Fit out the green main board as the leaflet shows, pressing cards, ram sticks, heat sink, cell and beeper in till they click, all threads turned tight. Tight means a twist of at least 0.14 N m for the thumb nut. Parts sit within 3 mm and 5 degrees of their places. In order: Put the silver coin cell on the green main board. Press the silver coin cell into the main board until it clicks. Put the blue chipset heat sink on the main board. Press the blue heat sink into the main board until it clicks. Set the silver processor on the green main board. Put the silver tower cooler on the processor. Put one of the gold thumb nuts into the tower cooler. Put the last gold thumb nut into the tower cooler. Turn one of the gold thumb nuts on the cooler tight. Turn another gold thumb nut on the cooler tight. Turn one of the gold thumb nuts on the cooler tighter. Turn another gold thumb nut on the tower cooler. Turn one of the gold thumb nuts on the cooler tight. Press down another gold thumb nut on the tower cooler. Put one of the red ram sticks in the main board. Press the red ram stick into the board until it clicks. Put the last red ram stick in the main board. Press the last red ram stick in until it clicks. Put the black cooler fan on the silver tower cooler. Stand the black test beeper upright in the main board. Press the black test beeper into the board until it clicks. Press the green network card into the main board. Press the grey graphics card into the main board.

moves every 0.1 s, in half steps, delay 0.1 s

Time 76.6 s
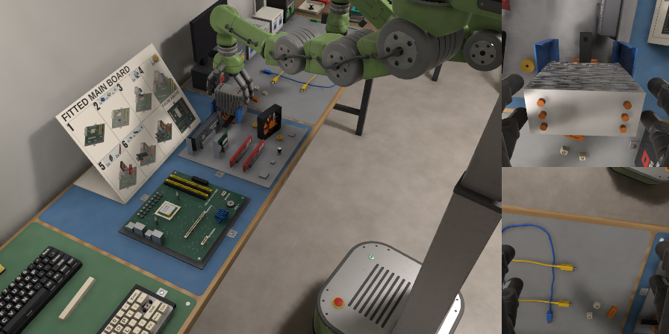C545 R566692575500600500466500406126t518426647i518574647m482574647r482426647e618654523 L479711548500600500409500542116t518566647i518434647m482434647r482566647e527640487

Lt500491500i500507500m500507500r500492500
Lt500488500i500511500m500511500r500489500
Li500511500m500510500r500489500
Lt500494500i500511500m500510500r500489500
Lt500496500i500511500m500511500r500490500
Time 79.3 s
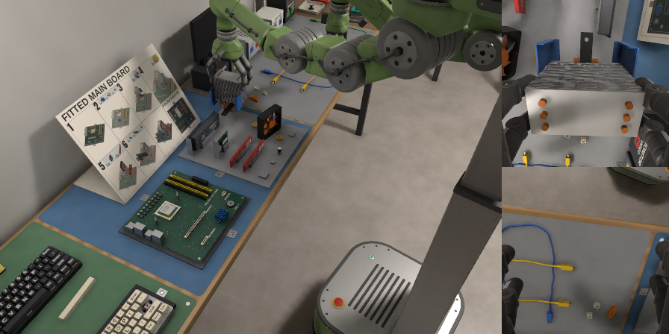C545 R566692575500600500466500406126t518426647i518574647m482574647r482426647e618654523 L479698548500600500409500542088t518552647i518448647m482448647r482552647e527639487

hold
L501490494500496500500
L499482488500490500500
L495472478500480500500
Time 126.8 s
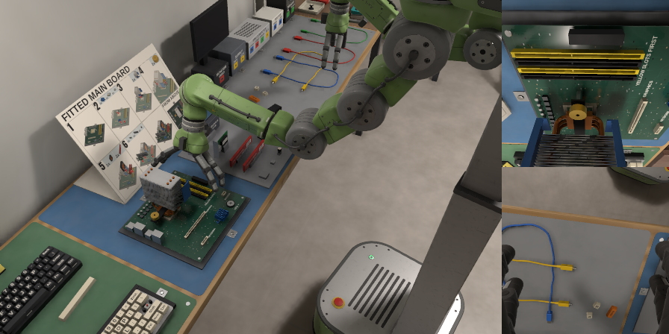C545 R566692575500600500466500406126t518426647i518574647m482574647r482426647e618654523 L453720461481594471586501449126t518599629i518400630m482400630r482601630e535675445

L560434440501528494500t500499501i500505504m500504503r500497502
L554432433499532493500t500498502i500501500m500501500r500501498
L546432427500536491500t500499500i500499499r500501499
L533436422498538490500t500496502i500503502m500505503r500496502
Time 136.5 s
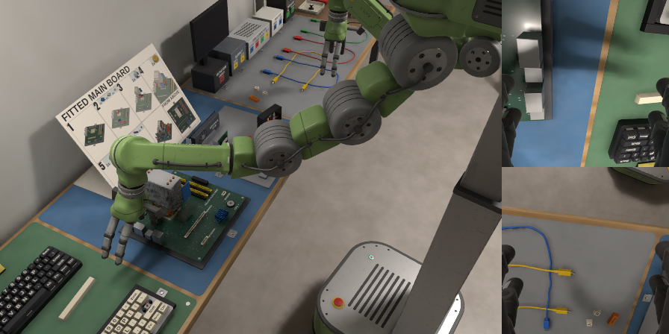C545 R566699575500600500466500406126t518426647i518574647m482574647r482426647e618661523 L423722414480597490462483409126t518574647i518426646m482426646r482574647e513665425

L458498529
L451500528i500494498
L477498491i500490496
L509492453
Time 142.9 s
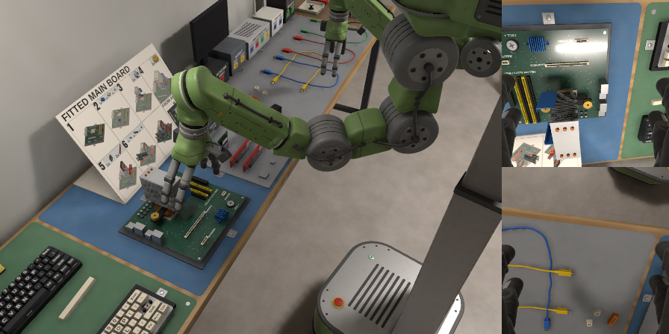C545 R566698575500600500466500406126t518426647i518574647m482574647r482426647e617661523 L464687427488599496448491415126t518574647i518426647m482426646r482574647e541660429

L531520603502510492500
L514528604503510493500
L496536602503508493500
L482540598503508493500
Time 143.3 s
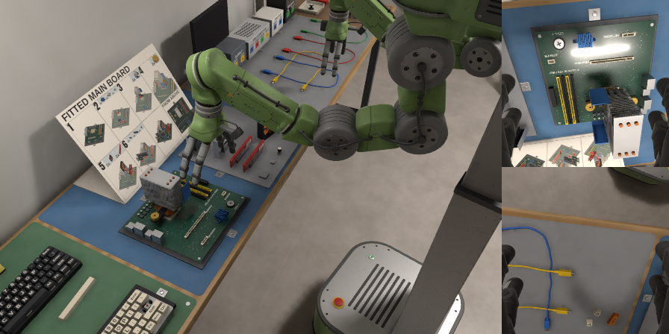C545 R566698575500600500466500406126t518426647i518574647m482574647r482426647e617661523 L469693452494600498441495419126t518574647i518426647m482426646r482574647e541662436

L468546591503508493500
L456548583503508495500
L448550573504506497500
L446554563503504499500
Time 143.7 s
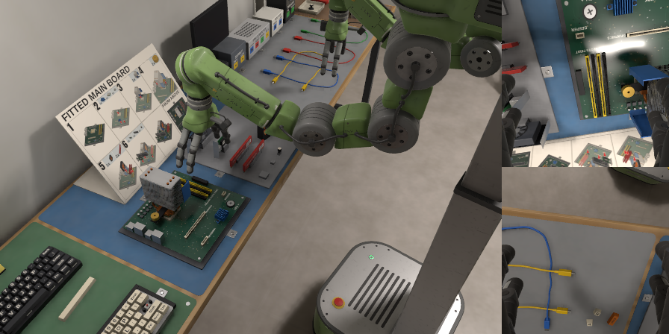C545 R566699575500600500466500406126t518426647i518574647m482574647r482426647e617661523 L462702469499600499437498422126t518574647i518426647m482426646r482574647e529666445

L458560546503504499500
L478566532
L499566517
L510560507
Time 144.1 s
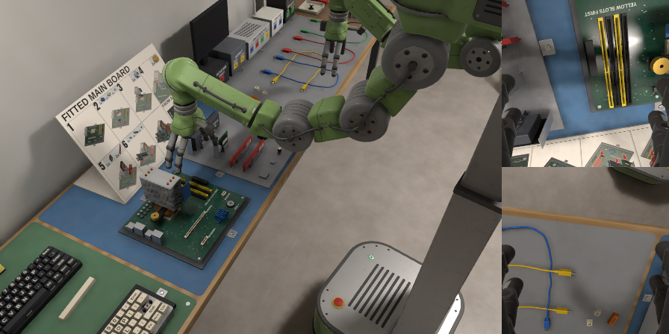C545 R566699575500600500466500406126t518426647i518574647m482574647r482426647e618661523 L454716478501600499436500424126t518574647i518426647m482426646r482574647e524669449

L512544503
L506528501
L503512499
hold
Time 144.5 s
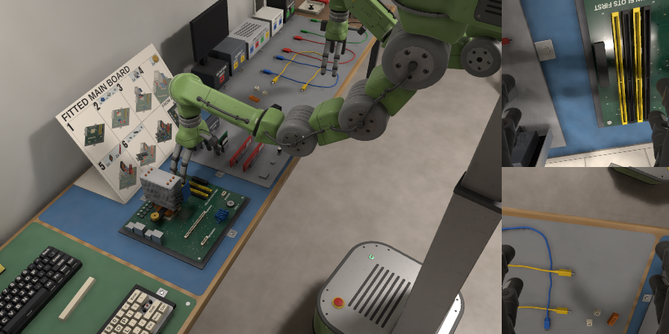C545 R566698575500600500466500406126t518426647i518574647m482574647r482426647e618661523 L456725479500600500436500424126t518574647i518426647m482426646r482574647e526672448

hold
hold
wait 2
L504498497
hold
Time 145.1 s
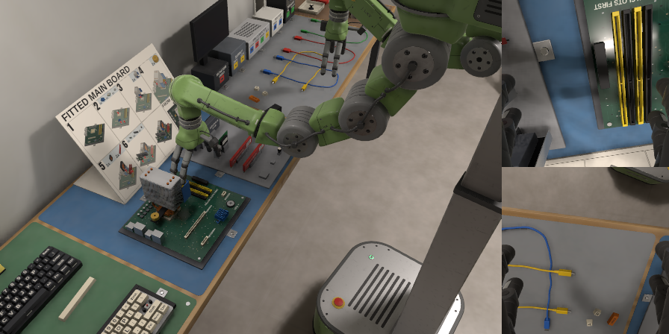C545 R566699575500600500466500406126t518426647i518574647m482574647r482426647e618661523 L456725479500600500436500423126t518574647i518426647m482426646r482574647e526672448

L504498497
hold
hold
hold
L472502489
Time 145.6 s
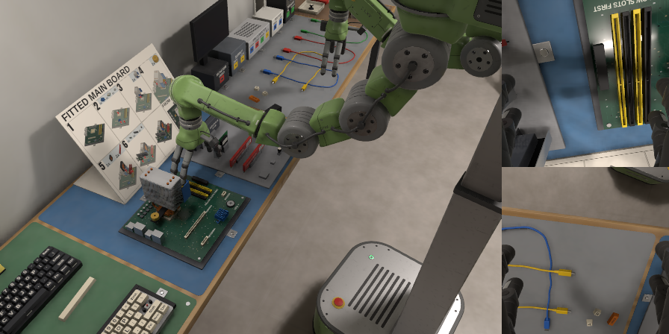C545 R566699575500600500466500406126t518426647i518574647m482574647r482426647e618661523 L455725479500600500436500424126t518574647i518426647m482426646r482574647e526672448

L449506478
L475502473
L520500472
L545498471
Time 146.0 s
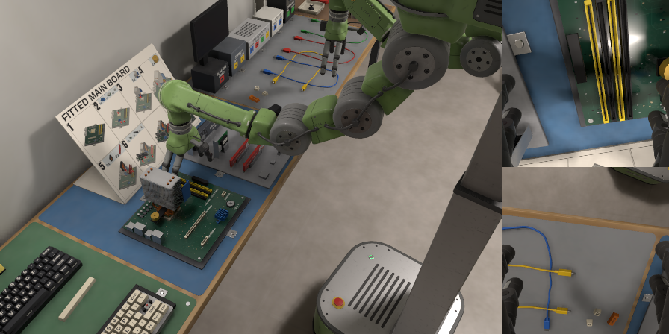C545 R565699575501600500466500406126t518426647i518574647m482574647r482426647e618661523 L451726474499600500434500425126t513574647i518426647m482426646r482574647e524671447

L552500474t502500500
L537498506t508501500
L513496533t512501500
L472498522t508502499
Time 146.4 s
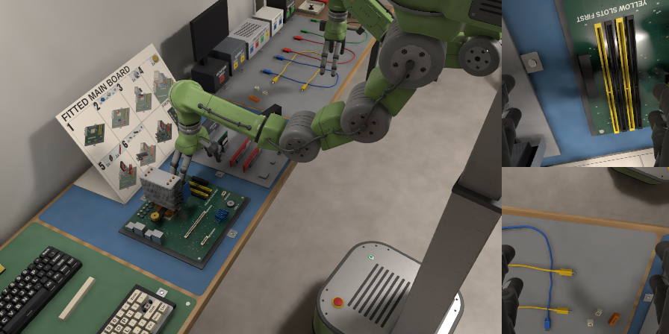C545 R566698575500600500466500406126t518426647i518574647m482574647r482426647e618661522 L456725476500600500434500425126t518574647i518426647m482426646r482574647e527673447

L446502497t502500500
L474504481t499500500
L516502472t498504499
L544500468t499505498
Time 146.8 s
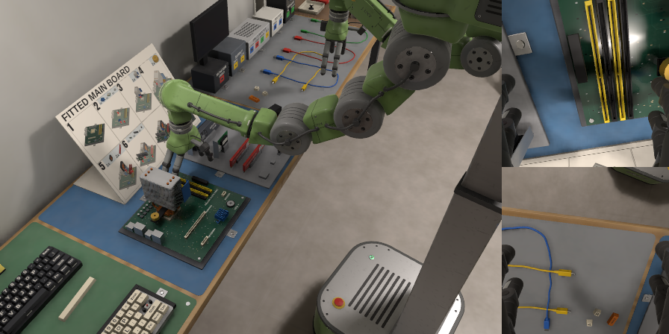C545 R565699575501600500466500406126t518426647i518574647m482574647r482426647e617661523 L451725475500600500435500424126t516570648i518426647m482426646r482574647e523670447

L552500470t502506498
L535500501t506508497
L500496538t505510497
L460498532t502503499
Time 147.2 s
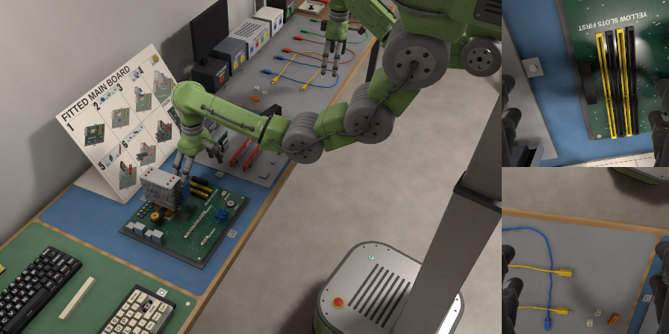C545 R567698574500600500466500406126t518426647i518574647m482574647r482426647e618661523 L456725476499600500435499424126t518576646i518426647m482426646r482574647e527673447

L445504500t500498501
L475504479
L519500469
L549496468
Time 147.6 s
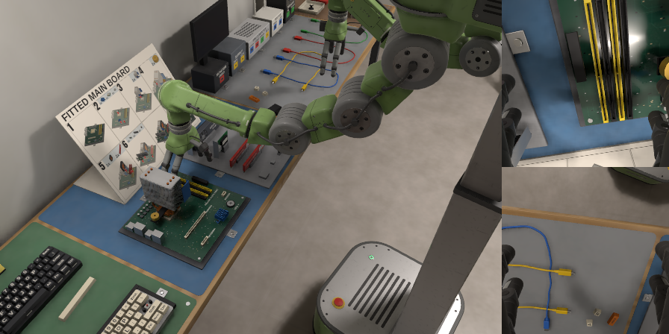C545 R565699575501600500466500406126t518426647i518574647m482574647r482426647e617661523 L451726474499600500434500425126t513573647i518426647m482426646r482574647e523670447

L555498473
L537496506
L506496534t508506498
L465496527t504503499
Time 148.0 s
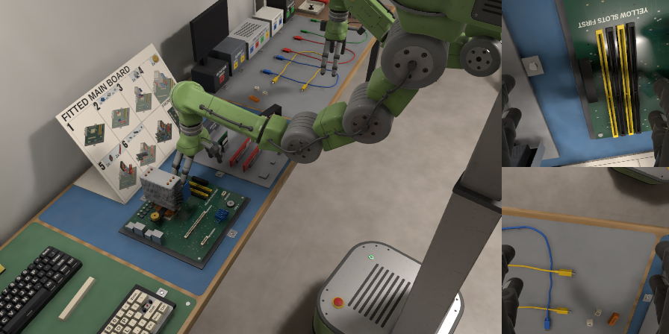C545 R567698574500600500466500406126t518426647i518574647m482574647r482426647e618661522 L456725476499600500435500424126t518574647i518426647m482426646r482574647e527673447

L445506498t501501500
L475504479
L518500471
L548498470
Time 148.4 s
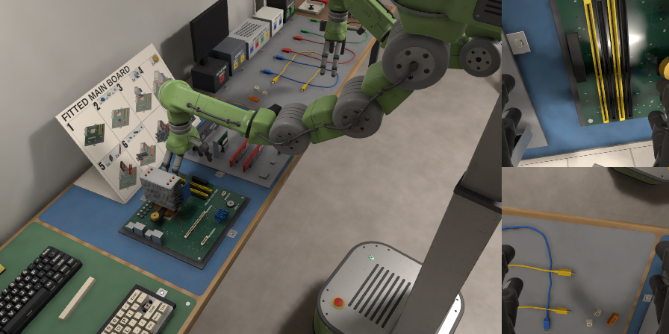C545 R565699575501600500466500406126t518426647i518574647m482574647r482426647e617661523 L451726474499600500434500425126t514572648i518426647m482426646r482574647e523670447

L554498470t502501499
L535498501t507504498
L500494538t505507497
L460498532t502502499
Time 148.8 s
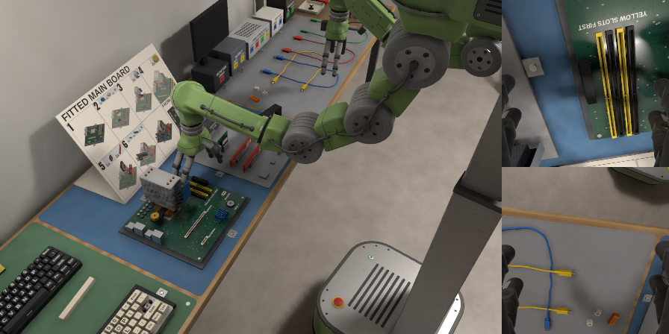C545 R567698574500600500466500406126t518426647i518574647m482574647r482426647e618661523 L455725477500600500435500424126t519575646i518426647m482426646r482574647e527673447

L445506500
L475504477t499499501
L521500470
L548496470
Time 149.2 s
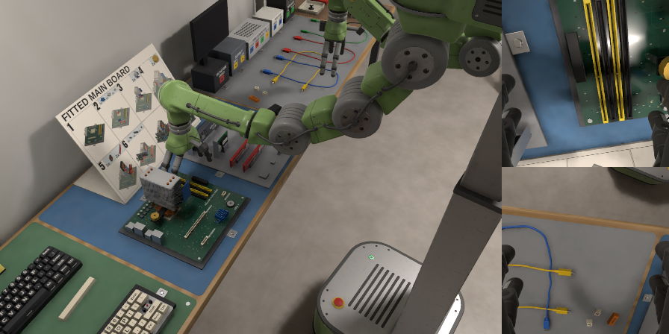C545 R565699575501600500466500406126t518426647i518574647m482574647r482426647e617661523 L450726475500600500435500424126t516574647i518426647m482426646r482574647e523670447

L555498473
L538496505t507501500
L509496533t509503499
L467496528t505502499
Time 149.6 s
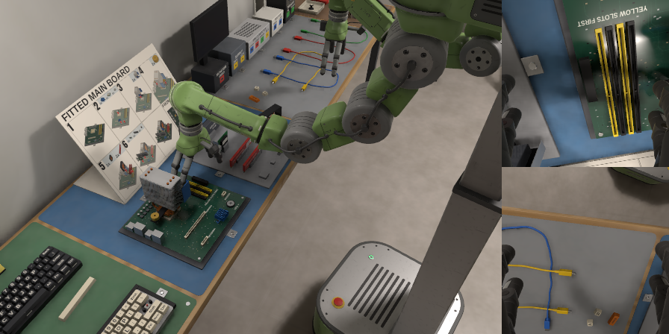C545 R566698574500600500466500406126t518426647i518574647m482574647r482426647e618661522 L456725476499600500434500425126t517574647i518426647m482426646r482574647e527673447

L445504498t502501500
L475504479t500501500
L516500470t499501499
L546498469
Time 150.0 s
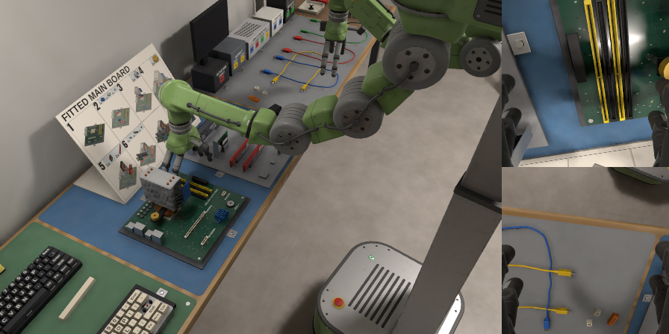C545 R565699575501600500466500406126t518426647i518574647m482574647r482426647e617661523 L451726475500600500435500424126t516572647i518426647m482426646r482574647e523670447

L553500472t502502499
L538498505t507504499
L510496536t507508498
L492494540t503503499
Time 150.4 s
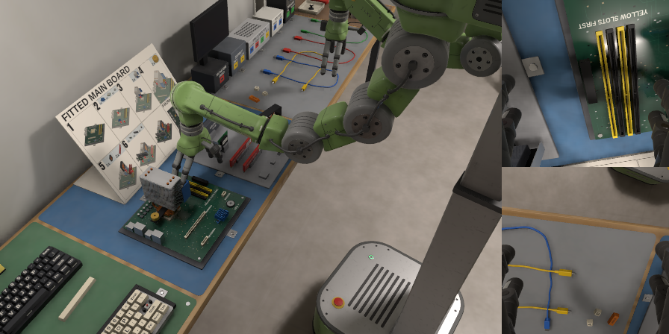C545 R567698574500600500466500406126t518426647i518574647m482574647r482426647e618661522 L457725476499600500435500424126t518574646i518426647m482426646r482574647e527673447

R496502503 L493500519t501500500
Lt499499500
hold
hold
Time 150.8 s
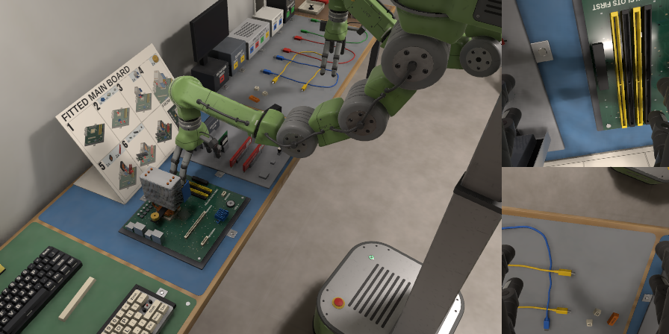C545 R566699575500600500466500406126t518426647i518574647m482574647r482426647e617661523 L455725479500600500436500423126t519574646i518426647m482426646r482574647e526672448

hold
hold
L504498497
hold
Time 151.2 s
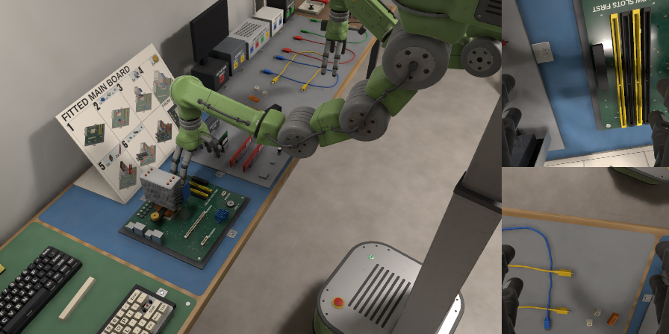C545 R566698575500600500466500406126t518426647i518574647m482574647r482426647e618661523 L456725478500600500436500423126t518574646i518426647m482426646r482574647e526672448

hold
hold
hold
L474500490
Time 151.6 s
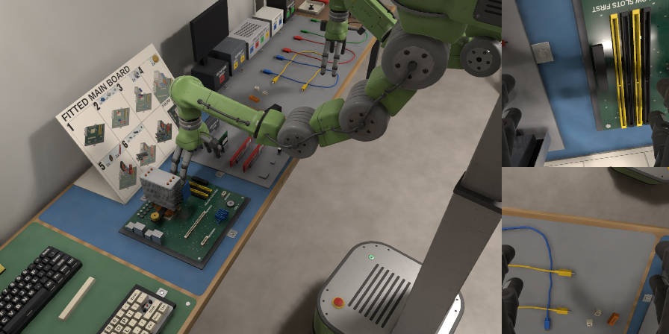C545 R566698575500600500466500406126t518426647i518574647m482574647r482426647e618661523 L456725478500600500436500423126t518574646i518426647m482426646r482574647e526672448

L450502479
L477500474
L520500472
L545500471
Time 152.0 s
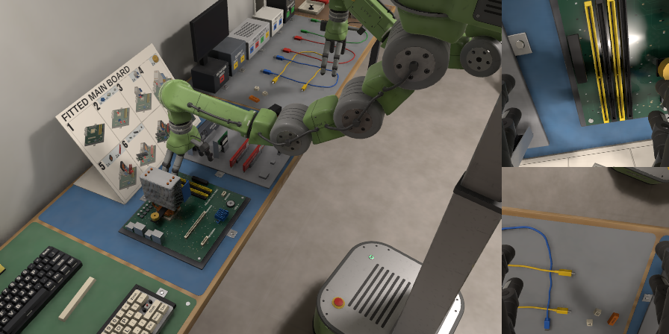C545 R566699575500600500466500406126t518426647i518574647m482574647r482426647e618661523 L451725475500600500435500424126t515572647i518426647m482426646r482574647e524671447

L553500472t502502500
L536500504t507504500
L500496538t505507498
L461496530t503502499
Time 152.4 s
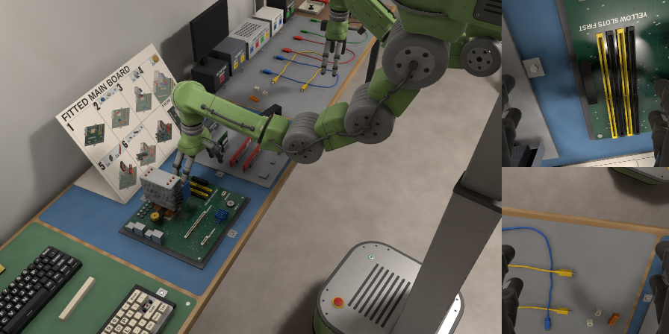C545 R567698574500600500466500406126t518426647i518574647m482574647r482426647e618661523 L456725476499600500435500424126t518574647i518426647m482426646r482574647e527673447

L445506498t501500500
L477504478
L521500470
L549498468t500502499
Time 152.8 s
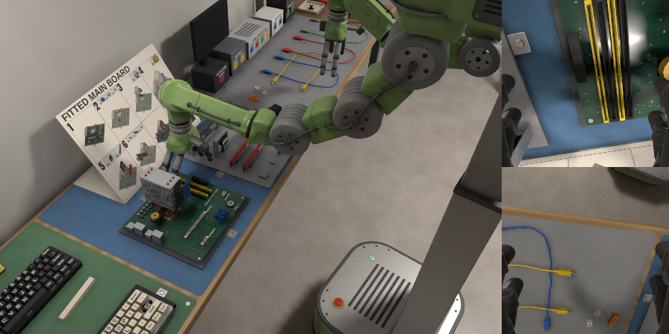C545 R565699575501600500466500406126t518426647i518574647m482574647r482426647e618661523 L452725474499600500434500425126t514570648i518426647m482426646r482574647e524671447

L554500470t502503498
L532500502t505507497
L495494542t503507497
L460498532t502501500
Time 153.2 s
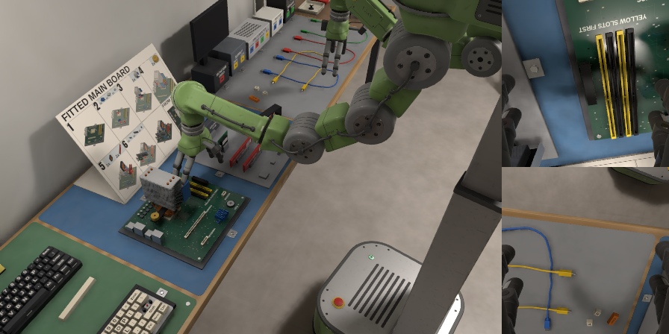C545 R567698574500600500466500406126t518426647i518574647m482574647r482426647e618661523 L457725476499600500435500424126t518575646i518426647m482426646r482574647e527673447

L445506498t501499501
L477502478
L522498468
L549496468
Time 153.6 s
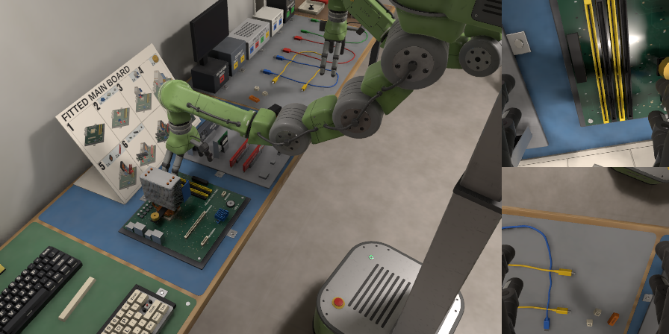C545 R565699575501600500466500406126t518426647i518574647m482574647r482426647e618661523 L451726474500600500435500424126t515573647i518426647m482426646r482574647e524671447

L555498473t502501499
L538498505t508502500
L509498533t510506498
L464494529t504503499
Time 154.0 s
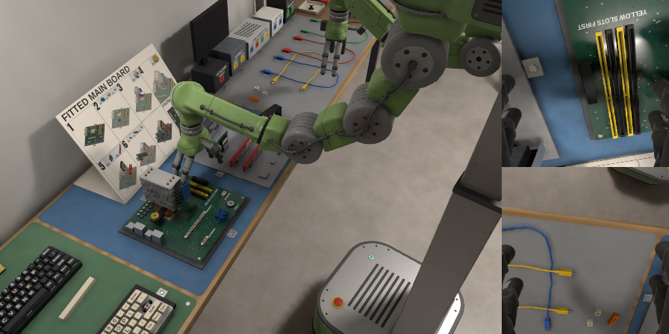C545 R567698574500600500466500406126t518426647i518574647m482574647r482426647e618661522 L456725476499600500435500424126t518574647i518426647m482426646r482574647e527673447

L445506498t501500500
L475506479t499500500
L519502469t498503499
L547498467
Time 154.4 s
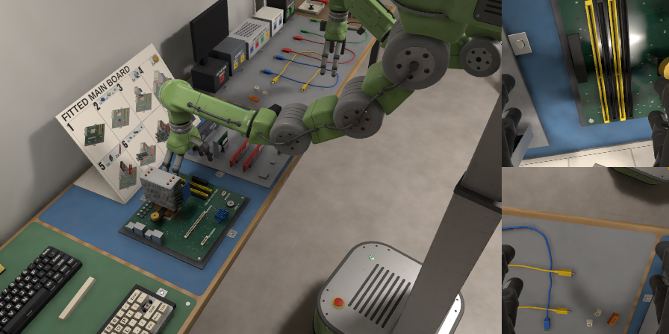C545 R565699575501600500466500406126t518426647i518574647m482574647r482426647e618661523 L451726475500600500435500424126t515572647i518426647m482426646r482574647e524671447

L554498470t502503499
L539498503t508504499
L506498534t508508498
L463496531t503503499
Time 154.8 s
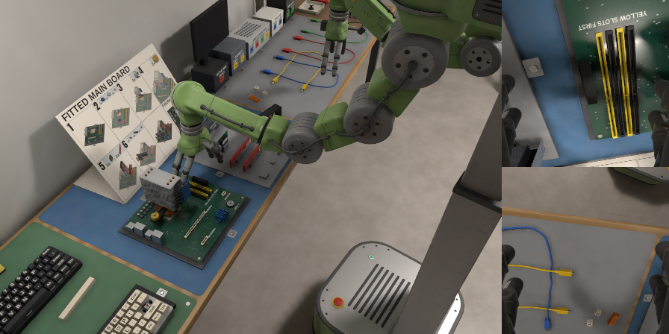C545 R567698574500600500466500406126t518426647i518574647m482574647r482426647e618661522 L456725477499600500435500424126t519576646i518426647m482426646r482574647e527673447

L445506498t500499500
L475504477
L519500469
L549498468
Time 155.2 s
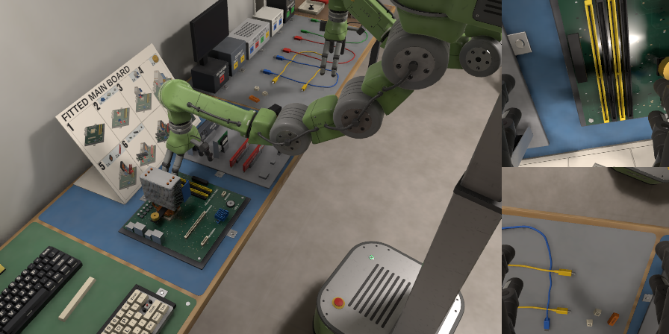C545 R565699575501600500466500406126t518426647i518574647m482574647r482426647e618661523 L451725475500600500435500424126t515571647i518426647m482426646r482574647e524670447

L554500470t502504499
L532500502t504508498
L496494540t503508498
L460500532t502501500
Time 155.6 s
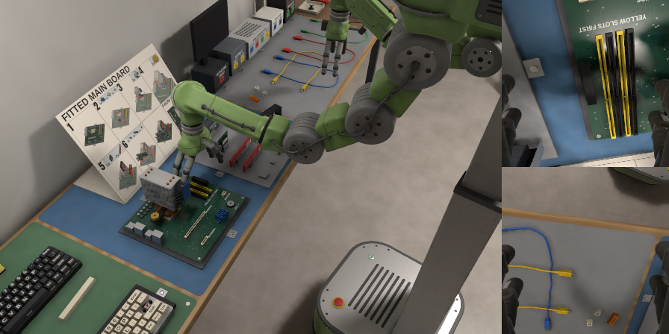C545 R567698574500600500466500406126t518426647i518574647m482574647r482426647e618661523 L456725477500600500435500424126t518576646i518426647m482426646r482574647e527673447

L445506500
L477502478t500498501
L522498468t500499500
L549496468
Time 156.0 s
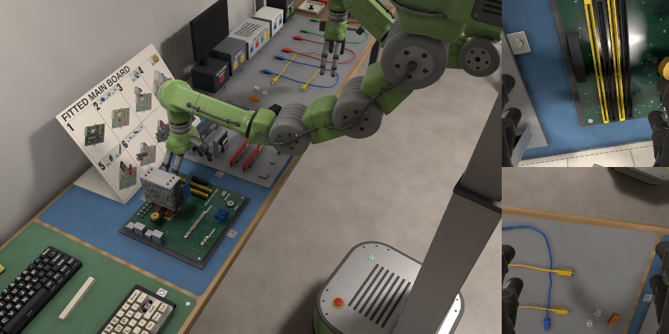C545 R565699575501600500466500406126t518426647i518574647m482574647r482426647e618661523 L451726474500600500435500424126t515574647i518426647m482426646r482574647e524671447

L555498473t502500499
L538498505t508501500
L515498534t510505499
L494492539
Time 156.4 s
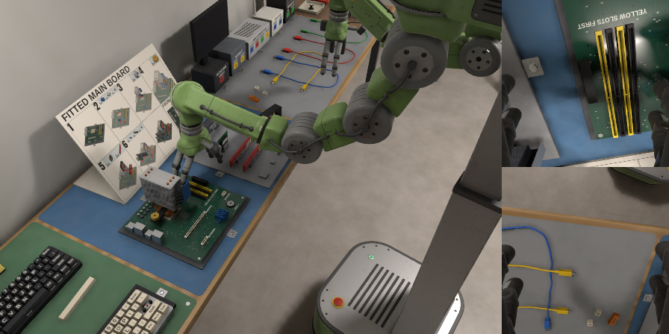C545 R567698574500600500466500406126t518426647i518574647m482574647r482426647e618661522 L457725476499600500434500424126t518573647i518426647m482426646r482574647e528673447

Lt501501500
L497502505
hold
hold
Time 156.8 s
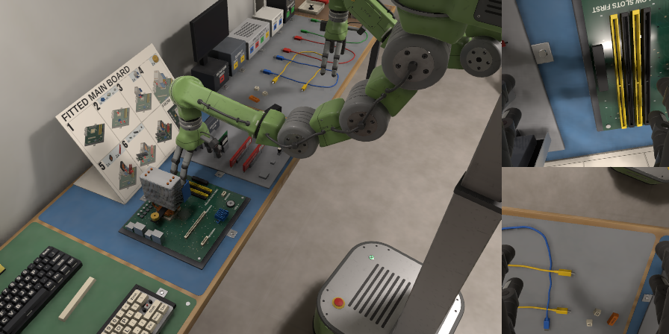C545 R566699575500600500466500406126t518426647i518574647m482574647r482426647e617661523 L456725479500600500436500424126t519575647i518426647m482426646r482574647e526672448

hold
L472498489
L450502480
L474502475
